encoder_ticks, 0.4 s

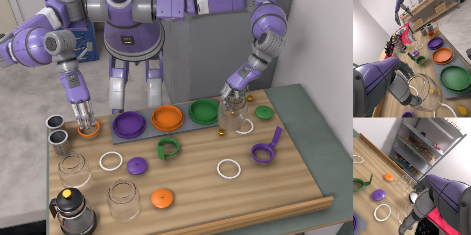R joints 114 36 -63 108 68 -87 41, 540 -60 276, 0 0 -100, 91 42 0, 96, tips 15 -12 123, 21 106 124, 4 106 125, -13 107 122. L joints 67 100 -37 100 129 -68 -60, 400 419 212, 0 1 -100, -54 84 1, 60, tips 15 -10 124, 24 -85 125, 6 -85 125, -10 -42 56. Torso joints 399. Base. Camera 1328 248 1125, -67 -2 -74, -3 100 0
3344,2462,1329,3272,2818,1063,2519,96,15,-12,123,21,106,124,4,106,125,-13,107,122,2806,3190,1622,3188,3514,1269,1368,60,15,-10,124,24,-85,125,6,-85,125,-10,-42,56,399,0,0,2048

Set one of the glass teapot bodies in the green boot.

3347,2462,1330,3273,2819,1061,2519,96,15,-12,123,21,106,124,4,106,125,-13,107,122,2857,3228,1570,3335,3588,1191,1195,45,17,-33,121,23,-73,124,6,-73,123,-10,-42,56,398,0,0,2048
